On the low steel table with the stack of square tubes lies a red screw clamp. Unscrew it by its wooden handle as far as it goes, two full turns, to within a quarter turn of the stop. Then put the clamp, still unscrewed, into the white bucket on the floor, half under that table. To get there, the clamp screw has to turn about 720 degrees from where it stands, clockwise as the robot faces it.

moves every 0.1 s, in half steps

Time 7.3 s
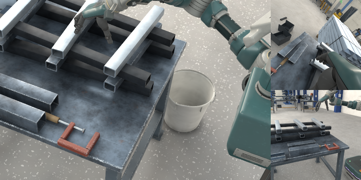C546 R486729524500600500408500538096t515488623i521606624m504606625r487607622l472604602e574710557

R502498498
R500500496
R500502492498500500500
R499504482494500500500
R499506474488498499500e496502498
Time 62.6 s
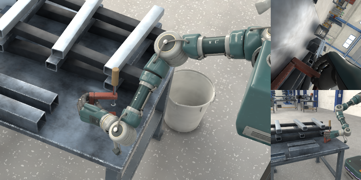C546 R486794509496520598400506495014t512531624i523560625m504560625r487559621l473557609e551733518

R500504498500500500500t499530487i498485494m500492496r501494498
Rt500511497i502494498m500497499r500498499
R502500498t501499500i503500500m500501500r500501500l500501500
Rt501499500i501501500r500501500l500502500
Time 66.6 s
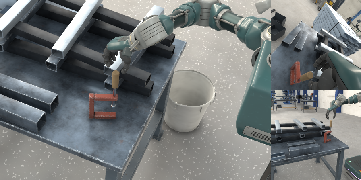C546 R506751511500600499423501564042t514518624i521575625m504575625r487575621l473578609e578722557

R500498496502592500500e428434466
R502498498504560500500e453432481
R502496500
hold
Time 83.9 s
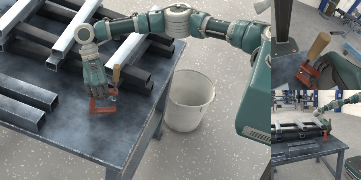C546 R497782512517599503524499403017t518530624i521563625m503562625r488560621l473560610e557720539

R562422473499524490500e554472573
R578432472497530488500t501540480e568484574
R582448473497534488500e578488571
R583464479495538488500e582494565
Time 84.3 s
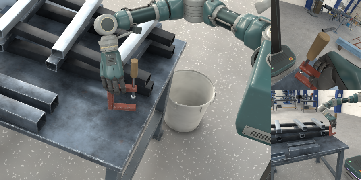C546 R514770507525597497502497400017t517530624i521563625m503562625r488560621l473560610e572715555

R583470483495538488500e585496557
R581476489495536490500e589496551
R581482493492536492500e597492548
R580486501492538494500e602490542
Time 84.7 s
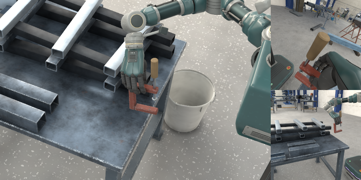C546 R532766504529595485474493404017t517530624i521563625m503562625r488560621l473560610e592714567

R580488509494538494500t500540479r500495498e610488536
R577490514496538496500e615484529
R573492520496538498500e619480521
R570496530498536500500e618476511
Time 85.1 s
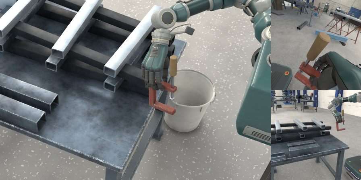C546 R548765508525593475447491416017t517530624i521563625m503562625r487560621l473560610e617710573

R570498538500536500500
R565498548500538500500
R563500554502538502500t500539480m502486493
R559502561504536502500
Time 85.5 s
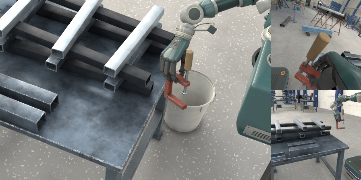C546 R562765519516594470426491434017t516530624i521563625m504562625r487560621l473560610e643703572

R554504565506536502500
R552506569508536502500
R552508571508536502500
R550510573508536500500e574466458
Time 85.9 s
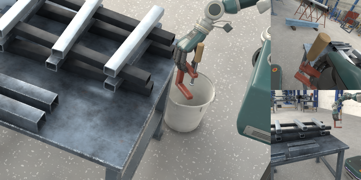C546 R573768535506596472411492456017t516530624i521563625m504562625r487561621l473560610e663693564

R546510577510536501500e560474459
R544512577510536499500e550476463
R544514575510536499500
R544514575510536499500
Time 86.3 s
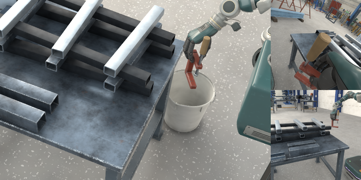C546 R582771552499597478402495481017t516530624i521563625m504562625r487561621l473560610e675688556

R542516573508536496500
R540518570508536494500t499540480r501494498
R540518566506536494500
R541520560504538496500
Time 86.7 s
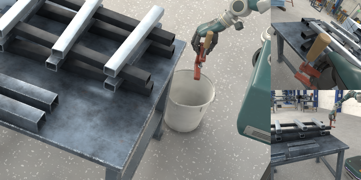C546 R592776568497598483400499509017t516530624i521563625m504562625r487561621l473560610e680684551

R539520554504536496500l500498499
R532518540502530496500
R523512525500522496500
R509504511
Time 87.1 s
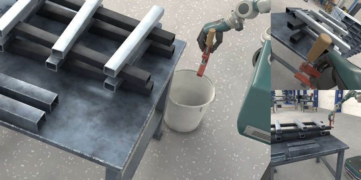C546 R598781576496599484404501528017t516530624i521563625m504562625r487561621l473560609e680682550

hold
R498494498502500500500
hold
hold
hold
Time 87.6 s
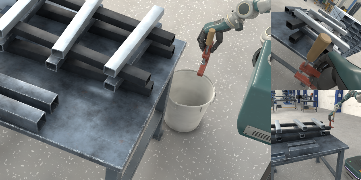C546 R598781576496599485404501529017t516530624i521563625m504562625r487561621l473559609e680681550

hold
R498496496t498540480r501494498l502498500
hold
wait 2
R498498498
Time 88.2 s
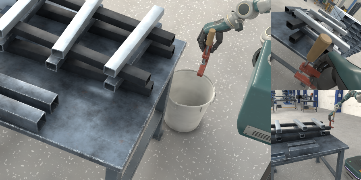C546 R598781576496599485404501529017t516530624i521563625m504562625r488561622l474560610e680681550

R498502498e502512500
R498510498e504522498
R500520498e504530498
R500526498e502534498
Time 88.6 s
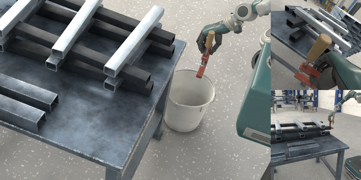C546 R598784576496599485404501529017t516530624i521563625m504562625r488561622l474560610e680685550

R500534498e502540498
R500540498e502548500
R500542498e500546502
R498542498e498546502
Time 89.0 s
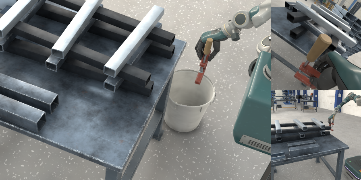C546 R598793576496599485404501529017t516530624i521563625m504562625r488561622l474560610e680693551

R498542498e500548500
R498540498e502548498
R500538498e504548498
R500534498e504544498
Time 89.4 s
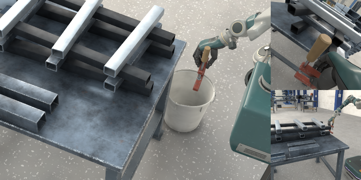C546 R598803576496599485404501529017t516530624i521563625m504562625r488561622l474560610e680703551

R500530498e502540498
R500534498e500542500
R500532498e502540498
R498532498e502540498
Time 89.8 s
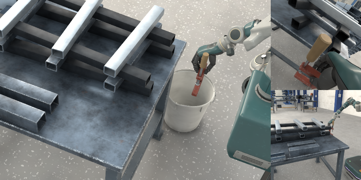C546 R598812576496599485404501529017t516530624i521563625m504562625r488561622l474560610e680712551

R498536498e502544498
R500540498e502548498
R500540500e502550498
R498540498e502548498
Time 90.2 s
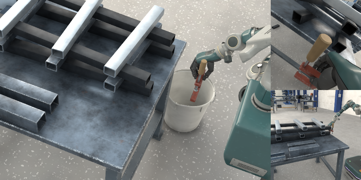C546 R598821576496599485404501529017t516530624i521563625m504562625r488561622l474560610e680721551

R498540498e502548500
R500536498e502544500
R500532500e502540500
R500528498e502536498
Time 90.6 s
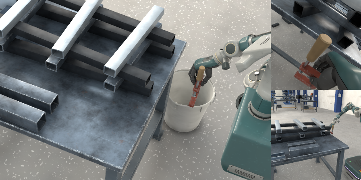C546 R598830576496599485404501529017t516530624i521563625m504562625r488561622l474560610e680730551

R498532498e502540498
R500538498e502546498
R500540498e502548500
R500532498t499540480m500485493l500498499e502540498
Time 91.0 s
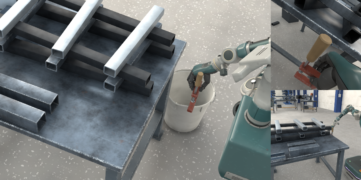C546 R598839576496599485404501529017t516530624i521563625m504562625r488561622l474560610e680739551

R498532498e500540500
R500534498e502542498
R500536498e502544498
R500536498e502546498
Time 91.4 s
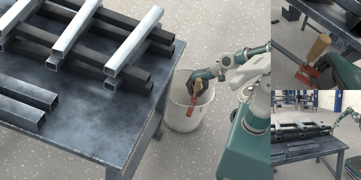C546 R598847576496599485404501529017t516530624i521563625m503562625r488561622l473559609e680747551

R498534498e502544498
R498528500e504540496
R500522500e504534496
R500512498e502522498
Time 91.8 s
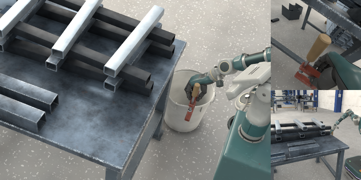C546 R598854576496599485404501529017t516530624i521563625m503562625r488561622l473559609e680755550

R498504498e500514500
Re498508502
hold
R500496498
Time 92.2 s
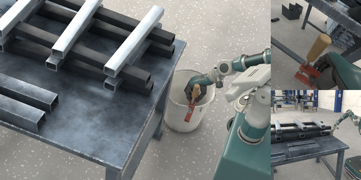C546 R598856576496599485404501529017t516530624i521563625m503562625r488561622l473559609e680757550

hold
hold
R499500510500506500500
R503506526502512498500
R505514548502522496500t498540480m502485492
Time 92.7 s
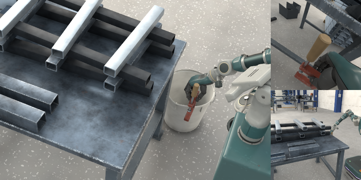C546 R598856577496599485405501532017t516530624i521563625m503562625r488561622l473559609e679756551

R508522569504530494500
R511528581504536494500
R515530585504538494500
R517530585504538496500
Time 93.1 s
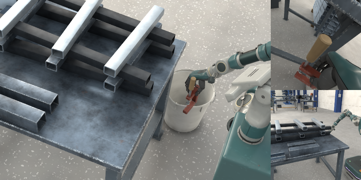C546 R601863595497599488417504555017t515530624i521562625m504562625r488561622l473560609e670755558

R515532583502536498500
R515532587502536500500
R519532591500538498500
R523532595500538496500
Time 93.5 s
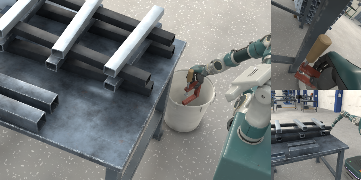C546 R604871615495599490435505576017t515529624i521562625m504562625r488561622l473560609e660759564

R523534595500536496500
R523532595500536496500
R525532596500536494500
R523536591502536494500
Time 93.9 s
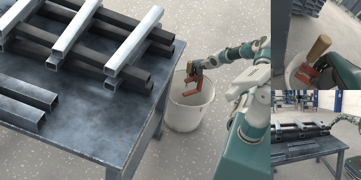C546 R609880635495599490458507590017t515529624i521562625m504562625r488561622l473560609e654773568

R515542587504536494500
R504544566504530496500e464606500
R492542540504518498500t499540480l502498499
R491530516504508498500
